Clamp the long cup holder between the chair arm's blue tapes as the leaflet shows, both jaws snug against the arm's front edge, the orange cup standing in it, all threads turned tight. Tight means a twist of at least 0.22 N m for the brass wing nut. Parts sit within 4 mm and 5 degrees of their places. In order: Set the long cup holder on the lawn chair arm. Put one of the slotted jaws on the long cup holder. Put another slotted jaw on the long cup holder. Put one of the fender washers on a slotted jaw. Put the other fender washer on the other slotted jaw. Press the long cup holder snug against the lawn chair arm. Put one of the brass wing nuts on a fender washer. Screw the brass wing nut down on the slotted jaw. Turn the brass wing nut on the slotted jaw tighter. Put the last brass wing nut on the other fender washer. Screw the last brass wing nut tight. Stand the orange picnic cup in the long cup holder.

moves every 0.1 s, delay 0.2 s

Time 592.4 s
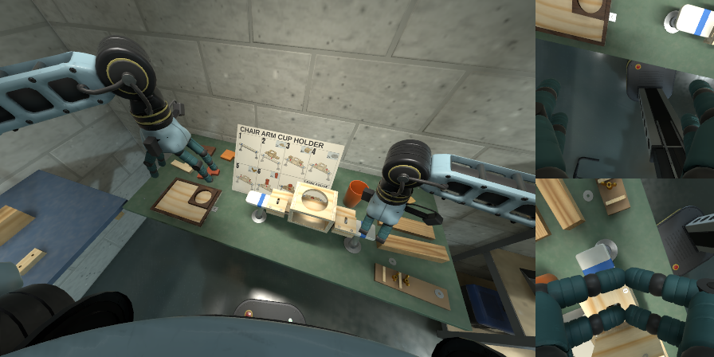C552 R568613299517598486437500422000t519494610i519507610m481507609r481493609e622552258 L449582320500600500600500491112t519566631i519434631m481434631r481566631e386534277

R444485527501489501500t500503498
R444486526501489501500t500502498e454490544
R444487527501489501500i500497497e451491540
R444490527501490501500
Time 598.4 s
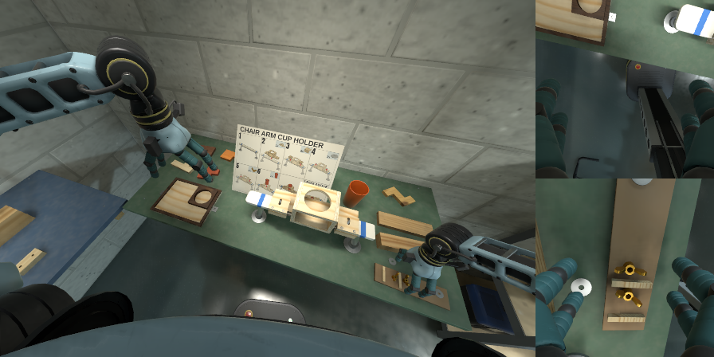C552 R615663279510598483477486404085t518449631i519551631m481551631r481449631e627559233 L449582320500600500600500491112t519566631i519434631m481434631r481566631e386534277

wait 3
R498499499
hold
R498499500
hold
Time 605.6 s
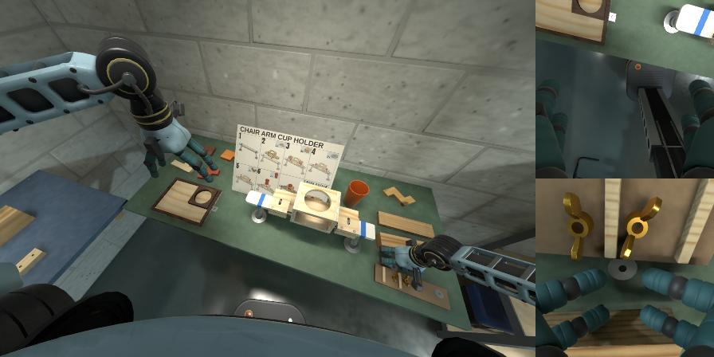C552 R613674292504599514404500526026t519479609i519521609m481521609r481479609e627562236 L449582320500600500600500491112t519566631i519434631m481434631r481566631e386534277

R500501499
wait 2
Rt500504501i500496501m500495501r500505500
hold
Rt500504500i500495500m500495500r500505500
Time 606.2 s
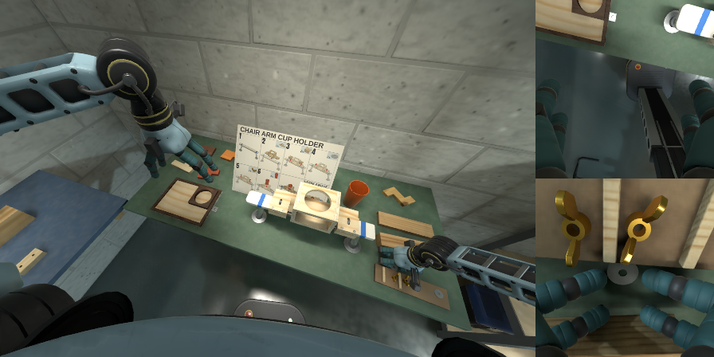C552 R613676292504599514404500526025t519479609i519521609m481521609r481479609e627563238 L449582320500600500600500491112t519566631i519434631m481434631r481566631e386534277

Rt500505500i500495500m500495500r500505500
Rt500505500i500495500m500495500r500505500
Rm500495500r500505500
Ri500500501m500495500r500505500
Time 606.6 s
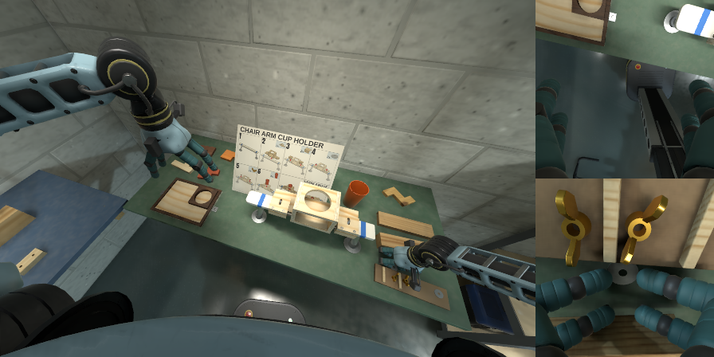C552 R613676292504599513404500526016t519484609i519516609m481516609r481484609e626563238 L449582320500600500600500491112t519566631i519434631m481434631r481566631e386534277

R499501499500500500500t500499500m500495500r500505500
Rm500495500r500505500
Rm500495500r500505500
Rm500499499r500501499
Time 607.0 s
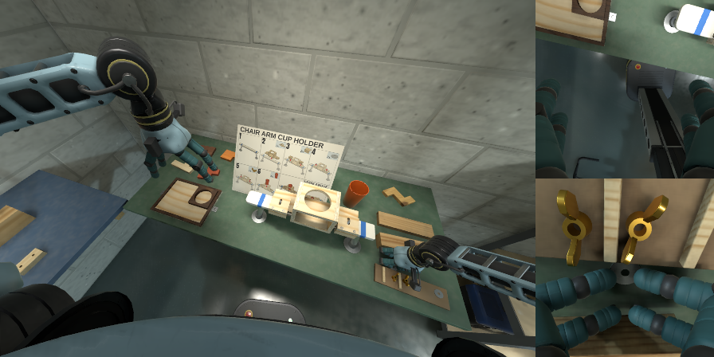C552 R613676292504599513404500526012t519486609i519515609m481510609r481490609e626563238 L449582320500600500600500491112t519566631i519434631m481434631r481566631e386534277

Rt500502499i500497499m500498498r500502498
Rt500503499i500496498m500497497r500502497
hold
R500500499
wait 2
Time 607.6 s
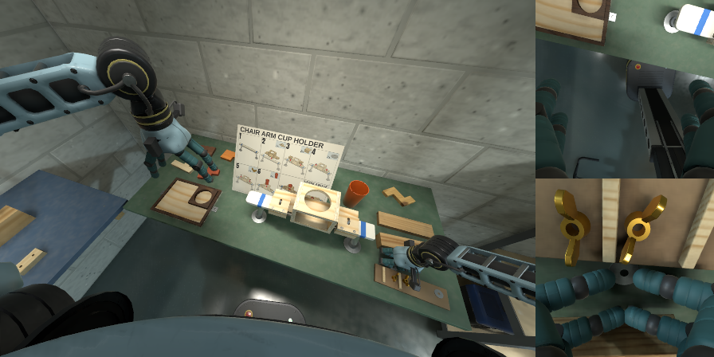C552 R613676292504599513404500526012t519486609i519514609m481506608r481493608e626563238 L449582320500600500600500491112t519566631i519434631m481434631r481566631e386534277

R500497499
R500493499
R500490499
R500488499
R499488499
R499488499
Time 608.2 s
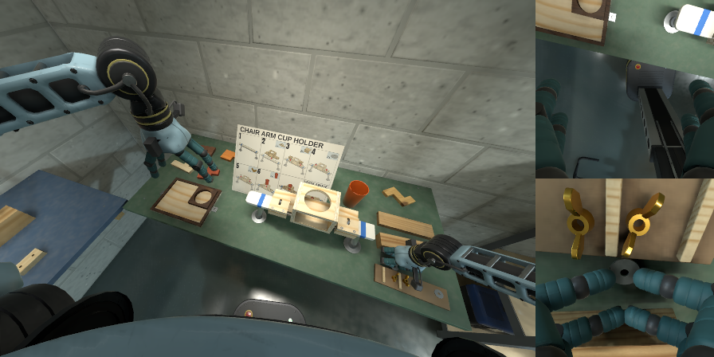C552 R613674292504599513404500526012t519486609i519514609m481506608r481493608e627562236 L449582320500600500600500491112t519566631i519434631m481434631r481566631e386534277

R499488500
R499487500500499500500
R500479499500497500500
R498468499500495500500
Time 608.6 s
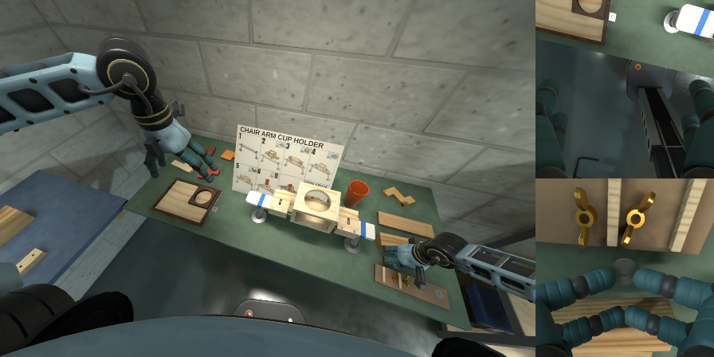C552 R613670292504599513404500526012t519486609i519514609m481506608r481493608e627561234 L449582320500600500600500491112t519566631i519434631m481434631r481566631e386534277

R496454500500492500500
R491444502500489500500
R485439504500487500500
R479439507500485500500
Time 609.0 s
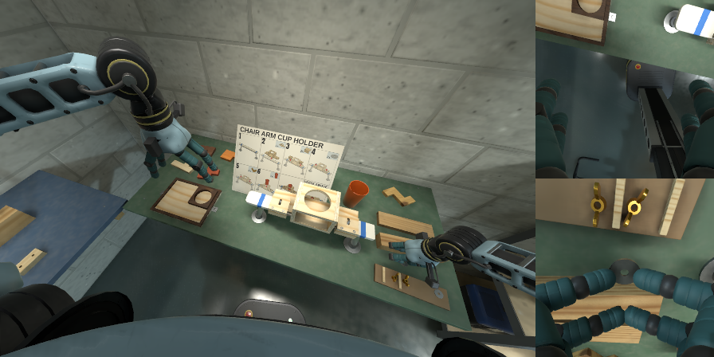C552 R612657293503599514402500520012t519486609i519514609m481506608r481493608e627557228 L449582320500600500600500491112t519566631i519434631m481434631r481566631e386534277

R473443510499484500500
R466447512499482500500
R459453514499481500500
R453458516500480501500
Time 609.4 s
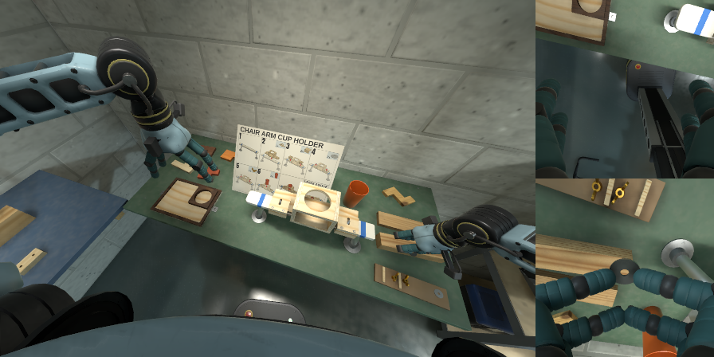C552 R605636296501599514400501501012t519486609i519514609m481506608r481493608e627552221 L449582320500600500600500491112t519566631i519434631m481434631r481566631e386534277

R448465517500480501500
R444470518499479501500
R441476519499478500500
R440480520500478500500e494505557
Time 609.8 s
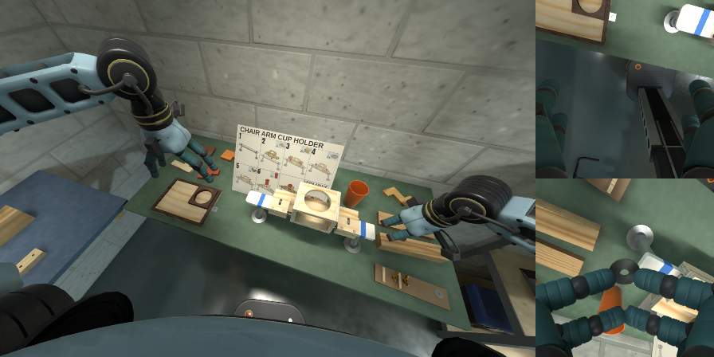C552 R588622301497599514403500478012t519486609i519514609m481506608r481493608e628553227 L449582320500600500600500491112t519566631i519434631m481434631r481566631e386534277

R440483521500478500500
R441483520500478500500
R440484519500478501500
R440484519500479501500
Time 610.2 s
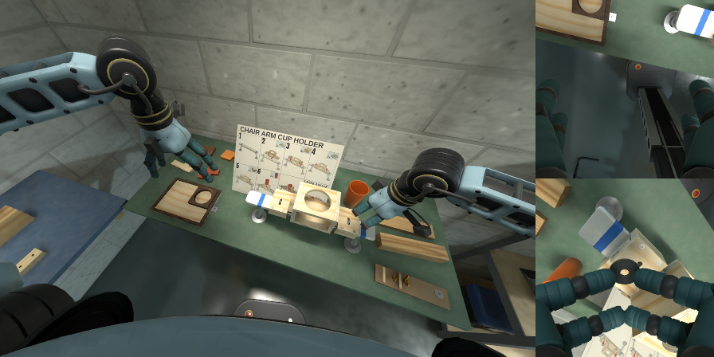C552 R567614308494599511412501452012t519486609i519514609m481506608r481493608e626555246 L449582320500600500600500491112t519566631i519434631m481434631r481566631e386534277

R440484520500479501500
R440484520500479501500
R440485520501480501500
R439486520501481501500e455494546
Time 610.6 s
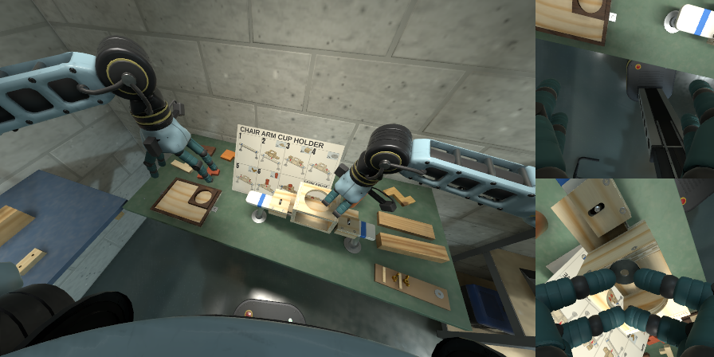C552 R546609316491599508428500431012t519486609i519514609m481506608r481493608e616555267 L449582320500600500600500491112t519566631i519434631m481434631r481566631e386534277

R439489520501482501500
R440494520501483500500
R441503520501484501500
R445515518501485501500
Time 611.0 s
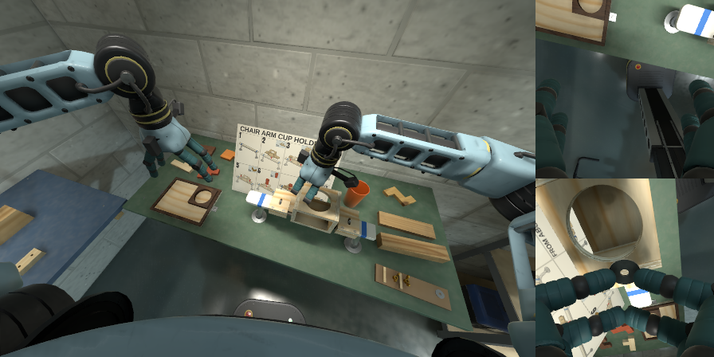C552 R524604323490599506446499416012t519486609i519514609m481506608r481493608e600553284 L449581320500600500600500491112t519566631i519434631m481434631r481566631e386534277

R459533513501486501500
R475547508501488501500
R489549504501491501500
R496542502
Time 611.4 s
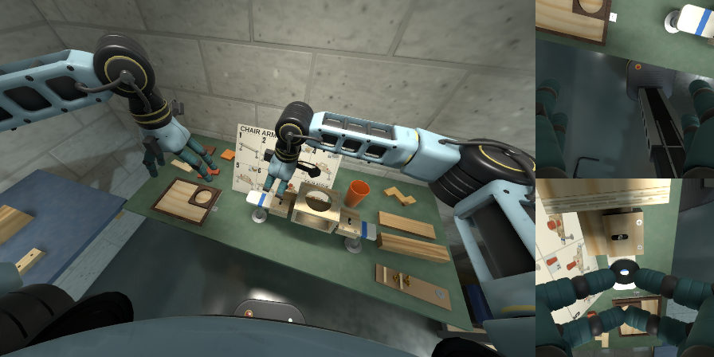C552 R506611329489599503463499407012t519486609i519514609m481506608r481493608e583555294 L449581320500600500600500491112t519566631i519434631m481434631r481566631e387534276

R500527500502498501500
hold
hold
R501500499
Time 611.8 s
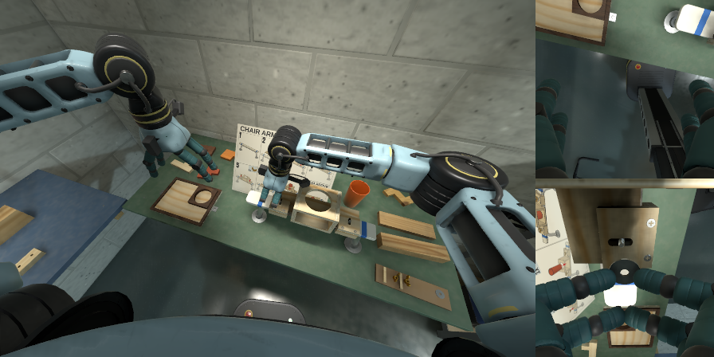C552 R503624330488599503470499405012t519486609i519514609m481506608r481493608e578562294 L449581320500600500600500491112t519566631i519434631m481434631r481566631e386534276

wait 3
R502500499
R503500499
hold
hold
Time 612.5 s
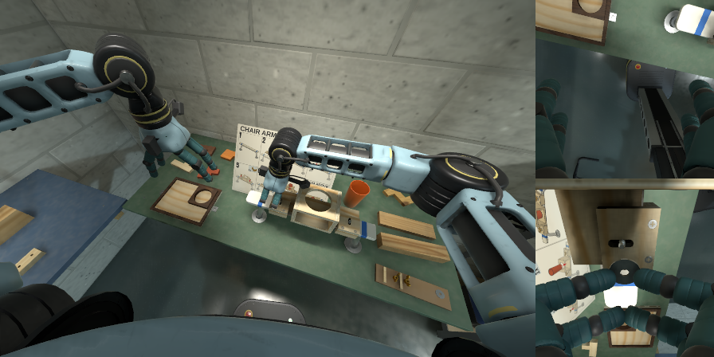C552 R503624330488599504469500405012t519486609i519514609m481506608r481493608e578562294 L449581320500600500600500491112t519566631i519434631m481434631r481566631e386534277

hold
R501496498
R501492498
R501489498
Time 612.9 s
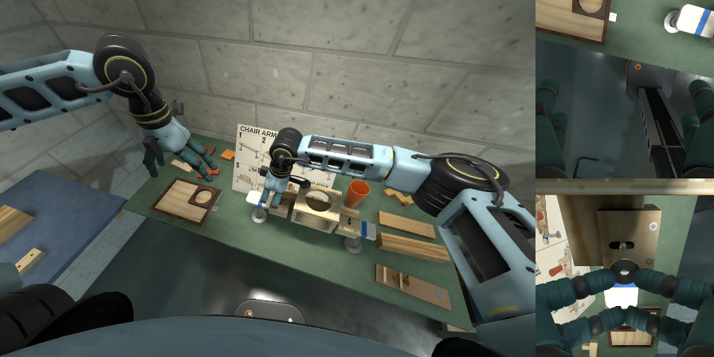C552 R504625330488599504469500405012t519486609i519514609m481506608r481493608e579563294 L449581320500600500600500491112t519566631i519434631m481434631r481566631e386534277

R501489499500500501500
R503493499500500502500
R506497499500501503500
R508502498
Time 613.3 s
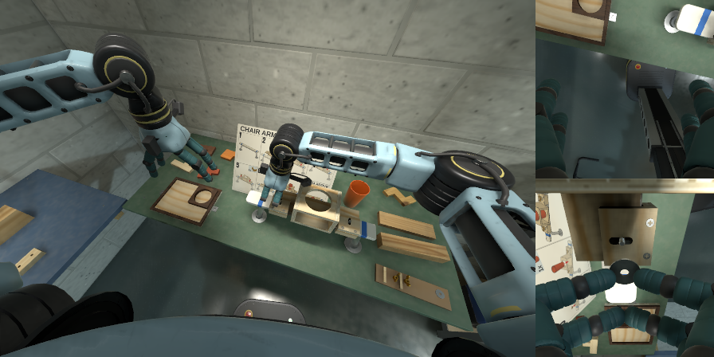C552 R504621330487599504469500405012t519486609i519514609m481506608r481493608e579561294 L449581320500600500600500491112t519566631i519434631m481434631r481566631e386534277

R508504498501500502500
R506507498
R502508499
R501506499
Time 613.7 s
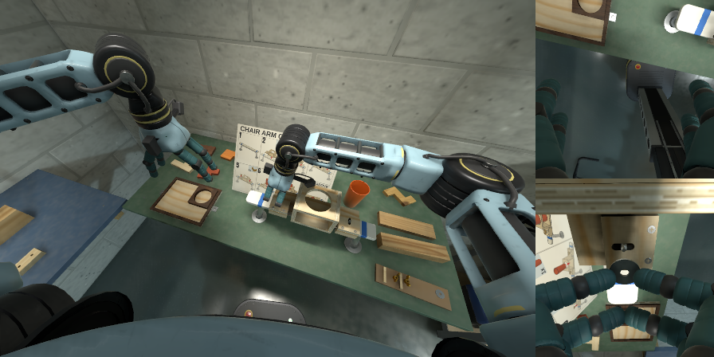C552 R506622330484599505469500405012t519486609i519514609m481506608r481493608e582562293 L449581320500600500600500491112t519566631i519434631m481434631r481566631e386534277

R500503499
hold
hold
hold
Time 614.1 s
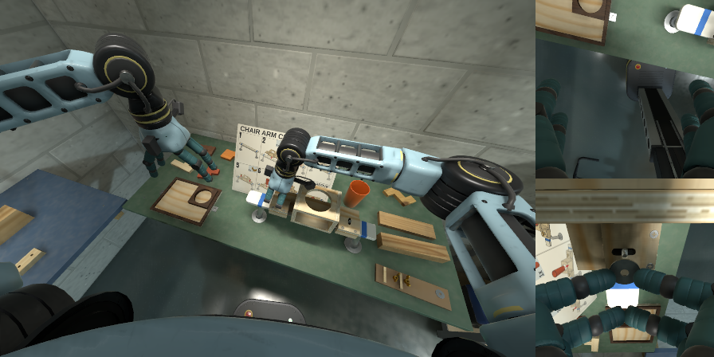C552 R506624330484599505469500405012t519486609i519514609m481506608r481493608e583563293 L449581320500600500600500491112t519566631i519434631m481434631r481566631e386534276

R501504499
R501509499
R501512498
R501511498
R501509498
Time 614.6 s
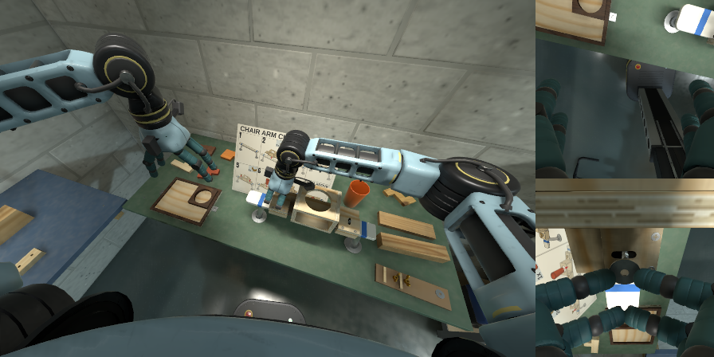C552 R506626330484599505469500405012t519486609i519514609m481506608r481493608e583564293 L449581320500600500600500491112t519566631i519434631m481434631r481566631e386534277

R501507499
R501506499
R501506499
R501506499
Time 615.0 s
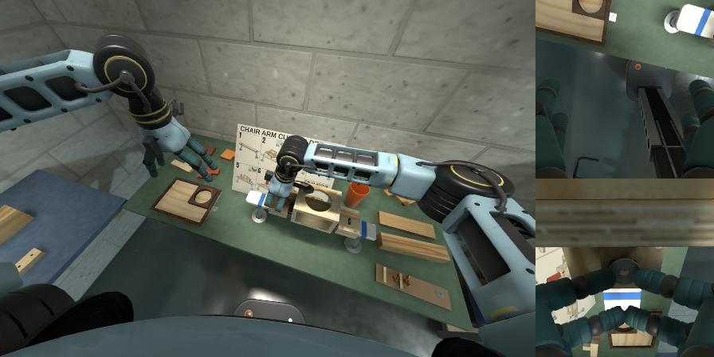C552 R506630330484599505469500405012t519486609i519514609m481506608r481493608e582565293 L449581320500600500600500491112t519566631i519434631m481434631r481566631e386534277

R501506499
R501504498
R501502498
hold
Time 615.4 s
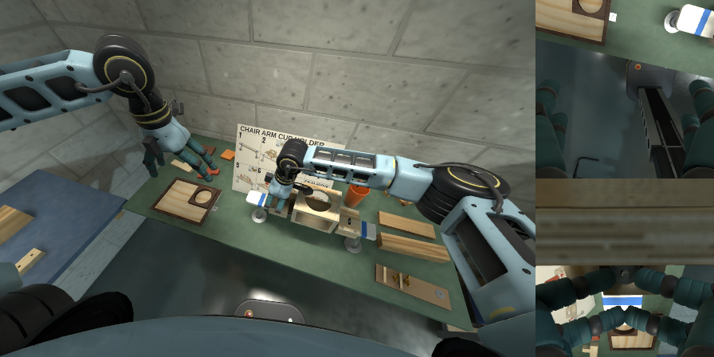C552 R506632330484599505469500405012t519486609i519514609m481506608r481493608e582566292 L449581320500600500600500491112t519566631i519434631m481434631r481566631e386534277

hold
Ri500497498m500499499
Rt500501500i500499500r500501500
Rt500499500i500501500m500501500r500499500
Rt500496500i500503500m500503500r500496500
Rt500494500i500506500m500505500r500494500
Rt500494500i500506500m500513500r500488500
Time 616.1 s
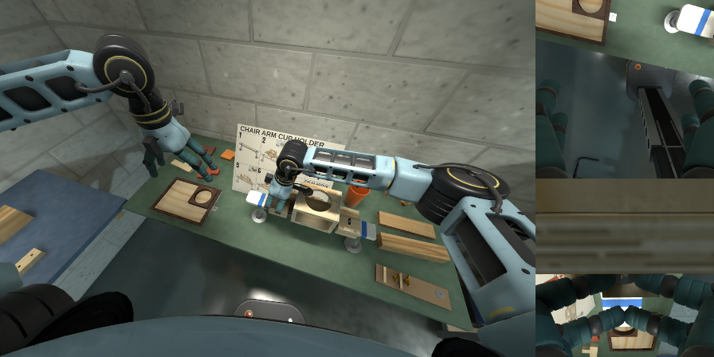C552 R506632330484599505469500405013t519486609i519515609m481507608r481493608e582567292 L449581320500600500600500491112t519566631i519434631m481434631r481566631e386534277

Rm500512501r500489501
hold
hold
Rm500502500
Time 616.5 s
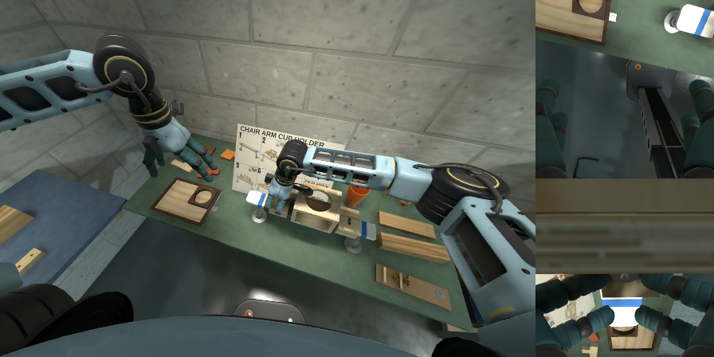C552 R506632330484599505469500405025t519479609i519520609m481518609r481482608e582567292 L449581320500600500600500491112t519566631i519434631m481434631r481566631e386534277

hold
hold
R503485498
R506469497500501500500
R508452497500503499500
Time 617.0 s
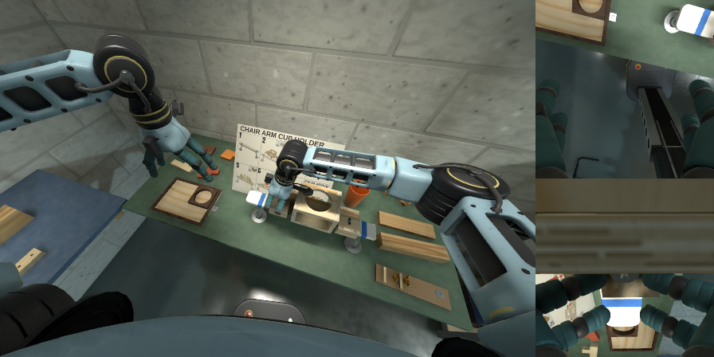C552 R506632330484599505469500405026t519479609i519521609m481521609r481480609e582567292 L449581320500600500600500491112t519566631i519434631m481434631r481566631e386534277

R511444496499505499500
R517442492499507498500
R526446487499508498500
R538460481499509498500e533479484
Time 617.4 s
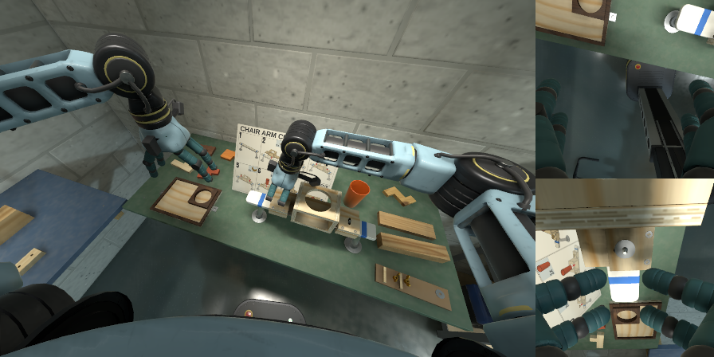C552 R509616329485599505465500406026t519479609i519521609m481521609r481480609e585560292 L449581320500600500600500491112t519566631i519434631m481434631r481566631e386534277

R548475476498509498500
R555491472498510498500
R557501470498511498500
R557509469498511497500
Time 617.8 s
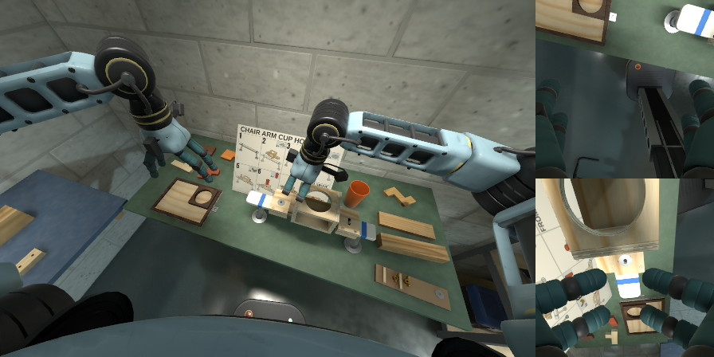C552 R522603323488599506455500411026t519479609i519521609m481521609r481480609e596554287 L449582320500600500600500491112t519566631i519434631m481434631r481566631e386534277

R557514470497512497500
R556517470497512497500
R555518470497513497500
R555518470497513497500
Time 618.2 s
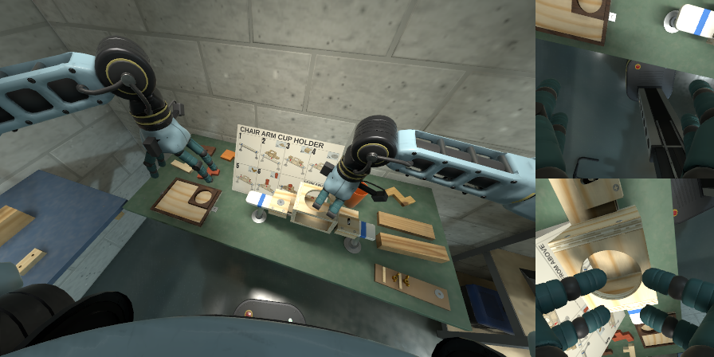C552 R542606313491599506443500418026t519479609i519521609m481521609r481480609e612554273 L449582320500600500600500491112t519566631i519434631m481434631r481566631e386534277

R554519470497513497500
R554519471497513497500
R554520471497513497500
R555519471497514497500
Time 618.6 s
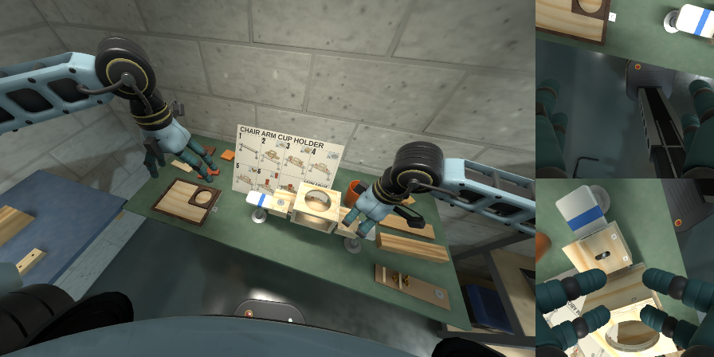C552 R562613303495600505431500428026t519479609i519521609m481521609r481480609e623555254 L449582320500600500600500491112t519566631i519434631m481434631r481566631e386534277

R554519471497514497500
R554519470497513497500
R554519471497513498500
R554518471497513498500e496492454
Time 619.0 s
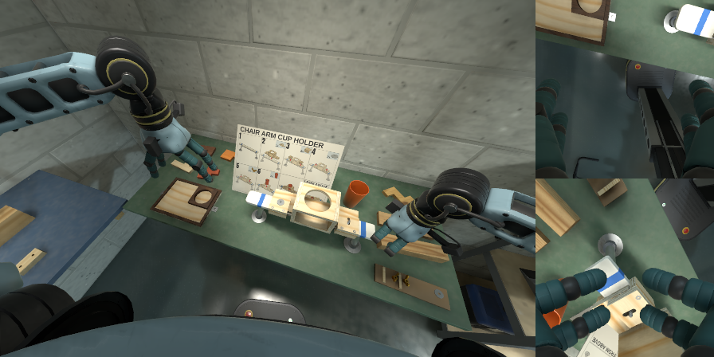C552 R581620293498600502420500440026t519479609i519521609m481521609r481480609e628554234 L449582320500600500600500491112t519566631i519434631m481434631r481566631e386534277

R554518471497513498500e494494460
R553519471497513498500
R553520472497512498500
R552522472497512498500
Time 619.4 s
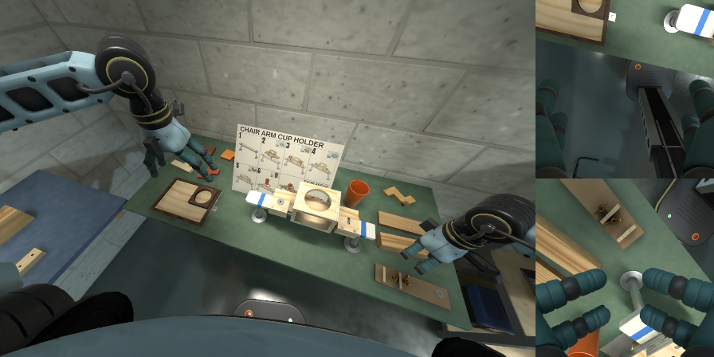C552 R601627283500600499411499454026t519479609i519521609m481521609r481480609e627551216 L449581320500600500600500491112t519566631i519434631m481434631r481566631e386534277

R551524472498511498500
R549528473498511498500
R547532474498510498500e499501497
R543538476498509498500e502505505
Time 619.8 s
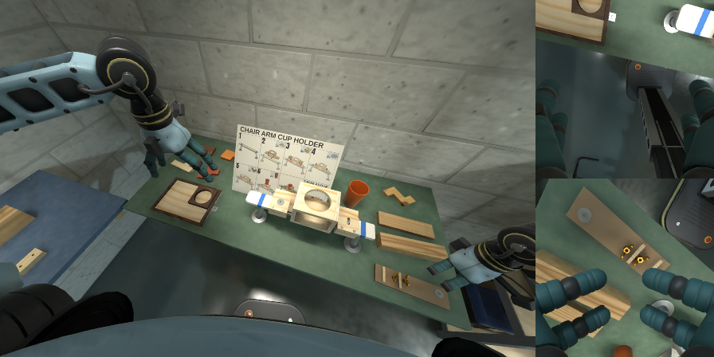C552 R620636274500600496405499467026t519479609i519521609m481521609r481480609e624548207 L449582320500600500600500491112t519566631i519434631m481434631r481566631e386534277

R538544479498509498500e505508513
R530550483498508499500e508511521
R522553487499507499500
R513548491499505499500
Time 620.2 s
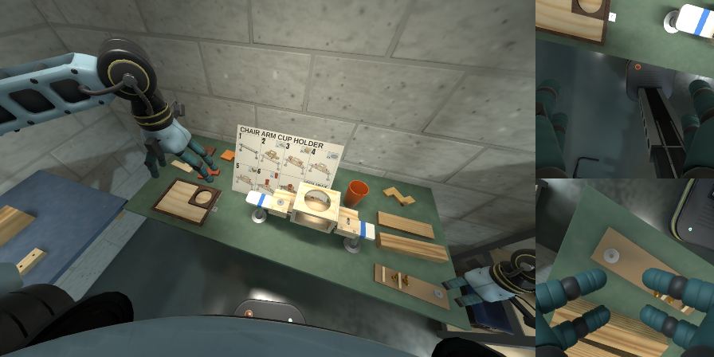C552 R635650266501600493402499479026t519479609i519521609m481521609r481480609e624549208 L449582320500600500600500491112t519566631i519434631m481434631r481566631e386534277

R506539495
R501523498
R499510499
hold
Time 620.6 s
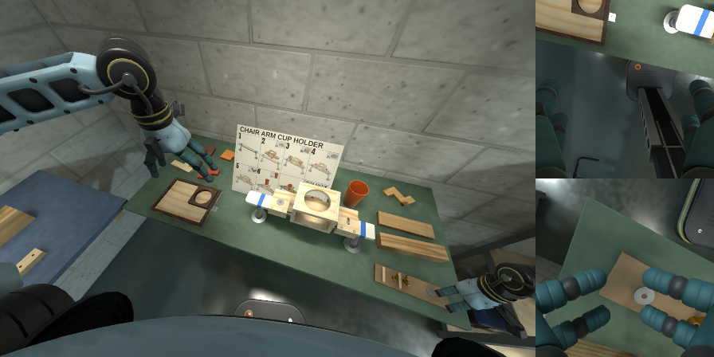C552 R640667262500600491401499484026t519479609i519521609m481521609r481480609e627554218 L449582320500600500600500491112t519566631i519434631m481434631r481566631e386534277

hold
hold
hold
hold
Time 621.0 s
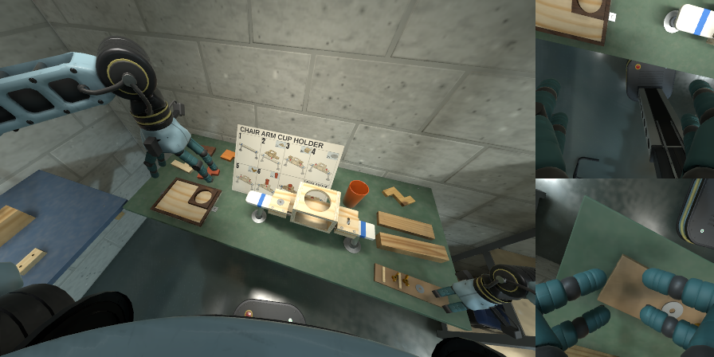C552 R640668263501600491401500484026t519479609i519521609m481521609r481480609e627554220 L449582320500600500600500491112t519566631i519434631m481434631r481566631e386534277

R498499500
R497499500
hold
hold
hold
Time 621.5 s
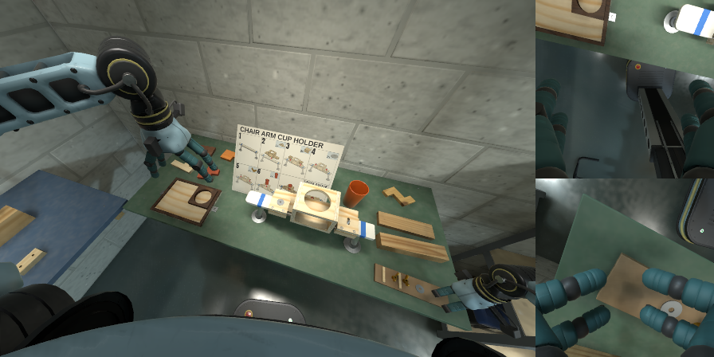C552 R640668263501600491401500484026t519479609i519521609m481521609r481480609e627554220 L449582320500600500600500491112t519566631i519434631m481434631r481566631e386534277

R490498502
R479497505
R469495507
R466495508
R471499506
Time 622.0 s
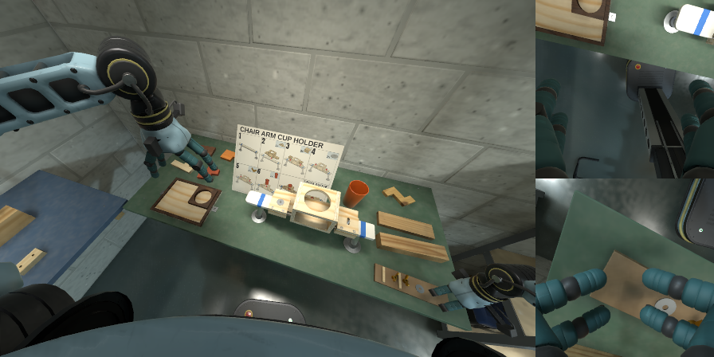C552 R637668264501600491401500484026t519479609i519521609m481521609r481480609e627554220 L449582320500600500600500491112t519566631i519434631m481434631r481566631e386534277

R478503504
R488504502
R495502500
hold
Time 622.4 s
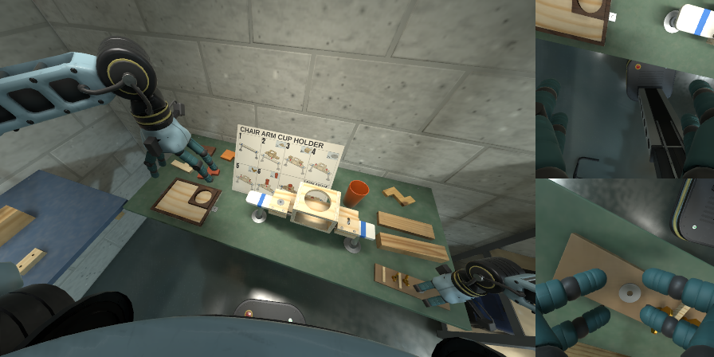C552 R627667266501600491401500484026t519479609i519521609m481521609r481480609e627554221 L449582320500600500600500491112t519566631i519434631m481434631r481566631e386534277

hold
hold
hold
R499504499
R500508498
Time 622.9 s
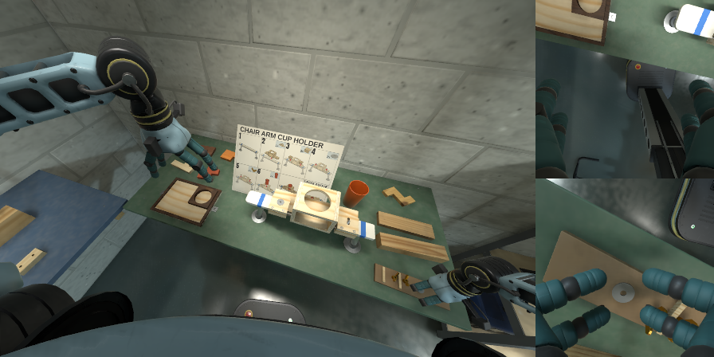C552 R625668266501600491401500484026t519479609i519521609m481521609r481480609e627555221 L449582320500600500600500491112t519566631i519434631m481434631r481566631e386534277

R500511498
R500511498
R499510498
R500510498
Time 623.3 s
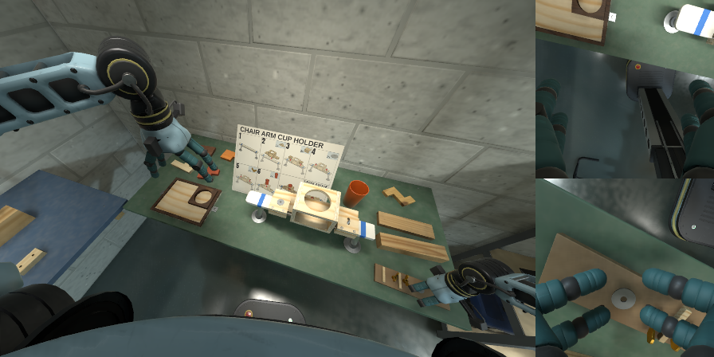C552 R626671266501600491401500484026t519479609i519521609m481521609r481480609e627556223 L449582320500600500600500491112t519566631i519434631m481434631r481566631e386534277

hold
R499503499
hold
Rr500499501
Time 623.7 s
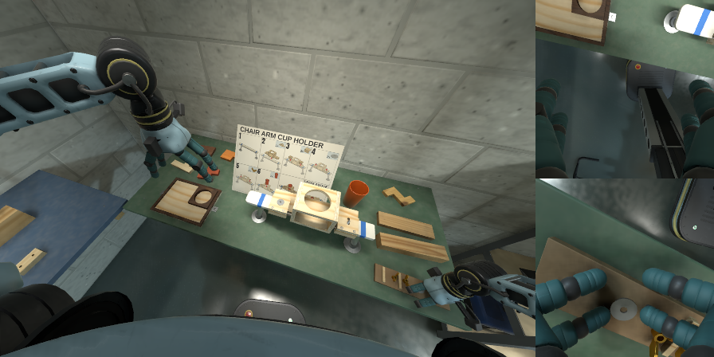C552 R626674266501600491401500484026t519479609i519521609m481521609r481480609e627557226 L449582320500600500600500491112t519566631i519434631m481434631r481566631e386534277

hold
Rt500505500i500495500m500496501r500504501
hold
Rt500505500i500495500m500495501r500504501
Rt500505500i500495500m500495500r500505500
Rt500505500i500495500m500495500r500505500
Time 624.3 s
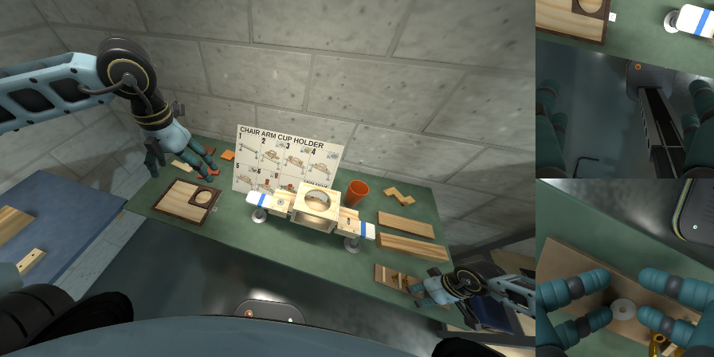C552 R626674266501600492401500484018t519483609i519517609m481518609r481482609e628557226 L449582320500600500600500491112t519566631i519434631m481434631r481566631e386534277

Rt500505500i500495500m500495500r500505500
Rt500505500i500495500m500498501r500502501
Rt500505500i500495500m500501500r500499500
Rt500505500i500495500m500500499
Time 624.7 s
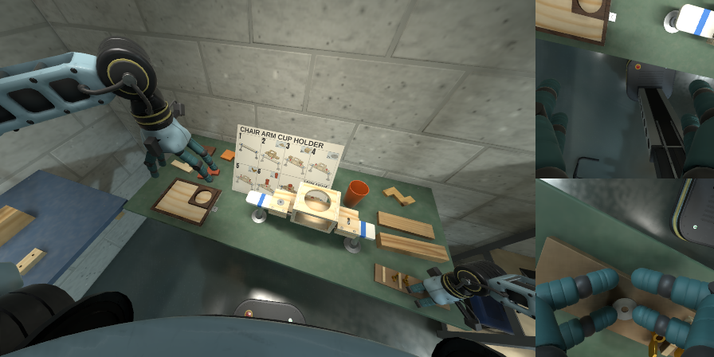C552 R626674266501600492401500484007t519489609i519512609m481514609r481486609e628557226 L449582320500600500600500491112t519566631i519434631m481434631r481566631e386534277

Rt500505500i500495500
Rt500500499i500500499m500499500r500501500
Rt500500499i500498498m500496499r500503499
Ri500499498m500497499
Rt500501499i500498498m500496498r500504498
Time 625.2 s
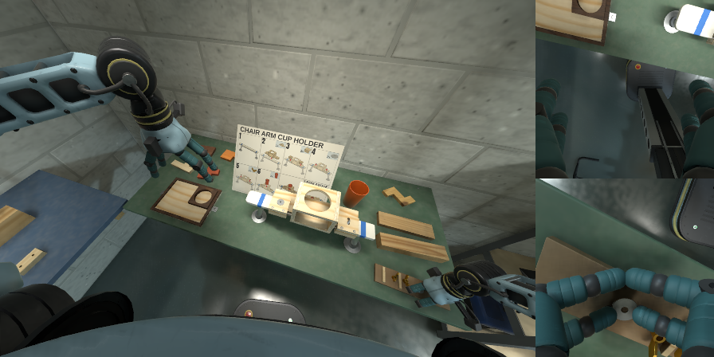C552 R625674266501600491401500484000t519493609i519508609m481514609r481485609e628557226 L449582320500600500600500491112t519566631i519434631m481434631r481566631e386534277

Rt500502499i500497498m500496498r500505498
hold
Rt500500499i500499500m500497499r500503499
hold
R500500499
R500497499t500501500
R500493499t500501500
R500489500
R499488500
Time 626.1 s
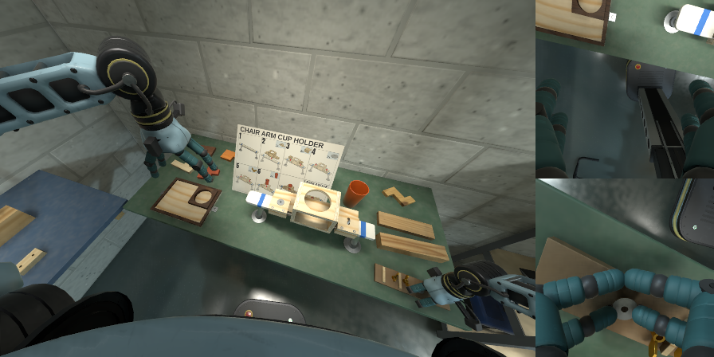C552 R626673266501600491401500484000t519493608i519507608m481514609r481485609e627557225 L449582320500600500600500491112t519566631i519434631m481434631r481566631e386534277

R499488499
R499489499
R500488499
R500488499
